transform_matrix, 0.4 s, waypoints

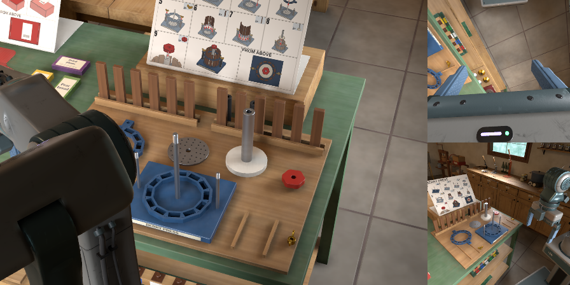R 405 -68 383, 0 0 -100, 0 100 0, 110. Base. Camera -384 338 1186, 46 -59 -66, -78 -62 1
matrix: -1.000 0.000 0.003 0.405 0.000 1.000 0.000 -0.068 -0.003 0.000 -1.000 0.383; gripper: 0.110
base: 0.000 0.000 0.000

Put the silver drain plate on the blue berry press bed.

matrix: -1.000 0.000 0.000 0.406 0.000 1.000 0.000 -0.068 0.000 0.000 -1.000 0.383
base: 0.098 0.000 -0.001
